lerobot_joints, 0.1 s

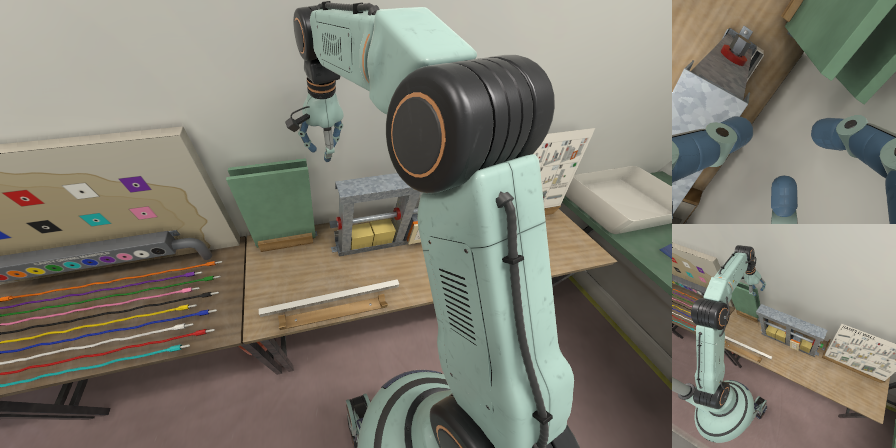R joints -12 28 62 -3 78 7, 593 110 405, 12 -2 -99, 99 9 12, 42, tips 0 -31 147, 25 14 147, -24 14 146. Torso joints 311. Base. Head -12 50. Camera 45 194 759, 63 -13 -77, -21 -98 0
{"j1.pos": -11.8, "j2.pos": 28.5, "j3.pos": 62.1, "j4.pos": -3.4, "j5.pos": 77.8, "j6.pos": 7.2, "grip.pos": 30, "thumb_x.pos": 0.0, "thumb_y.pos": -30.8, "thumb_z.pos": 146.7, "index_x.pos": 24.5, "index_y.pos": 14.2, "index_z.pos": 146.5, "middle_x.pos": -24.5, "middle_y.pos": 14.4, "middle_z.pos": 146.5, "t1.pos": 310.6, "forward.pos": 0.0, "left.pos": 0.0, "turn_left.pos": 0.0, "pan.pos": -11.9, "tilt.pos": 50.1}

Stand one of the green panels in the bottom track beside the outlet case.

{"j1.pos": -17.8, "j2.pos": 32.1, "j3.pos": 57.1, "j4.pos": -4.2, "j5.pos": 77.6, "j6.pos": 14.3, "grip.pos": 22, "thumb_x.pos": 0.0, "thumb_y.pos": -26.8, "thumb_z.pos": 146.7, "index_x.pos": 22.5, "index_y.pos": 13.2, "index_z.pos": 146.5, "middle_x.pos": -22.5, "middle_y.pos": 13.4, "middle_z.pos": 146.5, "t1.pos": 310.6, "forward.pos": -0.1, "left.pos": 0.0, "turn_left.pos": 0.0, "pan.pos": -11.9, "tilt.pos": 50.1}
